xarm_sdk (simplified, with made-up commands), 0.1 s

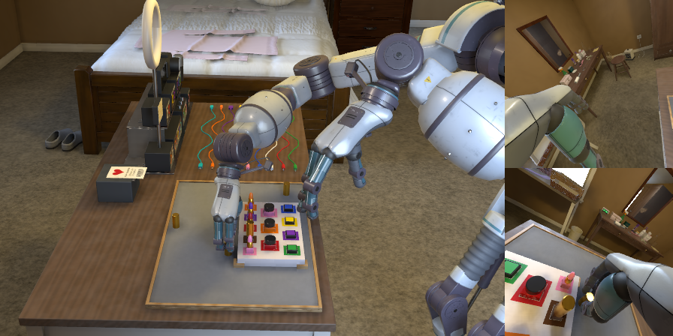R 787 -191 49, 0 0 -100, 61 80 0, 14, tips 22 40 153, 34 75 154, 9 74 155. L 749 258 432, 0 0 -100, -94 -34 0, 119, tips 22 14 152, 30 -130 154, 6 -130 154. Camera 1245 1068 962, -34 -82 -46, -93 38 2
right.set_servo_cartesian([787.5, -191.2, 48.6, 179.7, 0.1, 142.7])
right.set_gripper_position(100)
right.move_thumb(21.8, 40.0, 153.3)
right.move_index(33.5, 75.1, 154.5)
right.move_middle(9.4, 73.6, 154.7)
left.set_servo_cartesian([749.1, 257.8, 432.0, 179.9, 0.1, -70.1])
left.set_gripper_position(850)
left.move_thumb(21.6, 13.5, 151.9)
left.move_index(29.9, -129.7, 153.6)
left.move_middle(5.8, -130.2, 154.5)

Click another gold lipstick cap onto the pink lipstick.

right.set_servo_cartesian([786.1, -189.7, 55.6, 179.7, 0.1, 142.2])
right.set_gripper_position(0)
right.move_thumb(20.9, 39.0, 153.3)
right.move_index(33.5, 70.1, 154.5)
right.move_middle(8.4, 73.6, 154.7)
left.set_servo_cartesian([749.0, 257.8, 431.9, 179.9, 0.1, -70.1])
